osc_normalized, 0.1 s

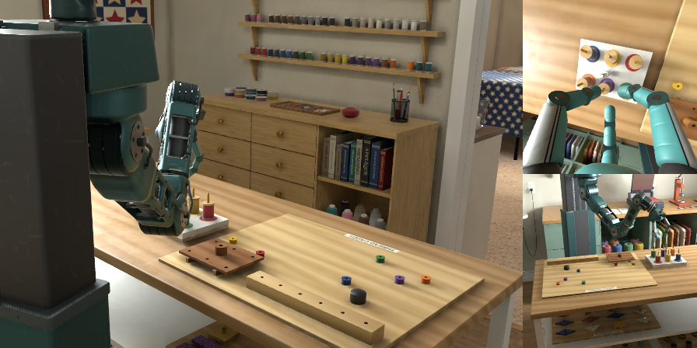R 594 194 1000, 26 12 -96, -61 -75 -26, 30, tips 0 -24 152, 20 11 152, -20 11 151. Base. Camera -633 -582 1404, 88 39 -27, 42 -91 2

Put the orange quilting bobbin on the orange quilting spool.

[0.014, -0.147, -0.012, 0.001, 0.017, -0.079, 0.69, 0.000, 0.000, 0.000, -0.008, 0.001, 0.000, 0.007, -0.001, 0.000, 0.000, 0.000, 0.000]
